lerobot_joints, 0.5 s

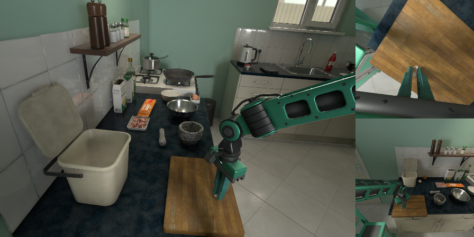R joints -31 11 23 123 7 46 111, 540 286 888, 0 0 -100, 88 47 0, 13. Camera 20 453 1448, 89 0 -47, 4 -100 7
{"j1.pos": -31.3, "j2.pos": 10.6, "j3.pos": 23.5, "j4.pos": 123.0, "j5.pos": 7.2, "j6.pos": 46.5, "j7.pos": 110.9, "grip.pos": 10}

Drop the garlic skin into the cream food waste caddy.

{"j1.pos": -37.4, "j2.pos": 14.3, "j3.pos": 25.8, "j4.pos": 105.9, "j5.pos": 13.3, "j6.pos": 57.6, "j7.pos": 112.6, "grip.pos": 9}
